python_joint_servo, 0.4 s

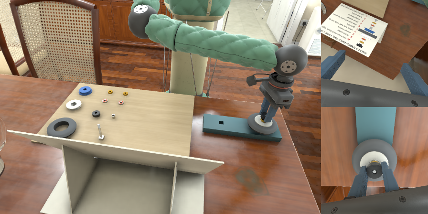R joints 72 4 -83 72 -109 90 148, 832 205 82, 0 0 -100, -99 -15 0, 27. L joints 94 31 -69 83 87 -86 53, 934 76 512, 30 -33 -90, 5 94 -33, 110. Torso joints 682. Camera 1414 -126 578, -77 -5 -64, -7 100 1
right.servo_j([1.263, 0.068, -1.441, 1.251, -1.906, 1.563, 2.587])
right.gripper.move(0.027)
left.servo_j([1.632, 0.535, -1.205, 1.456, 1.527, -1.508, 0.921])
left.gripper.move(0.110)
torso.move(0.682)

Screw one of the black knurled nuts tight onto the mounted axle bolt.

right.servo_j([1.253, 0.066, -1.427, 1.250, -1.920, 1.574, 2.767])
right.gripper.move(0.039)
